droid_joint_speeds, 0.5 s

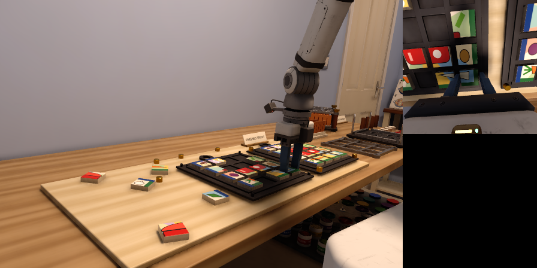R joints 21 34 119 0 26 -28, 491 -163 41, 1 0 -100, 13 -99 0, 45. Torso joints 537. Base. Camera -15 506 292, 79 -58 -21, -58 -81 6

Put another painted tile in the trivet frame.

[-0.11, -0.14, 0.09, -0.01, 0.06, 0.17, 0.53, 0.000, 0.000, 0.000, 0.000]
